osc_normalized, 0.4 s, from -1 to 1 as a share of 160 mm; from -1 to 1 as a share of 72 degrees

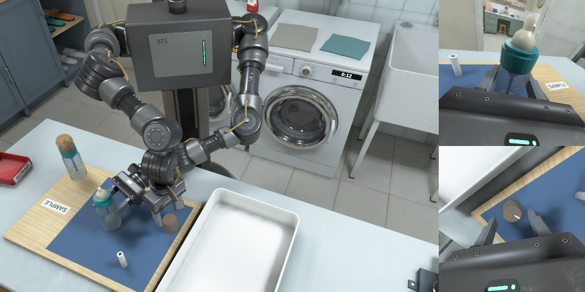R 639 -88 80, 0 0 -100, 64 -77 0, 66. L 608 -275 89, 61 -77 -18, -78 -62 0, 55. Base. Camera 1243 -17 920, -71 9 -69, 14 99 -1

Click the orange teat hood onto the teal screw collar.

[0.000, -0.001, -0.159, 0.000, 0.000, -0.007, -0.19, 0.000, 0.000, 0.000, 0.000, 0.000, 0.000, 0.11, 0.000, 0.000, 0.000]
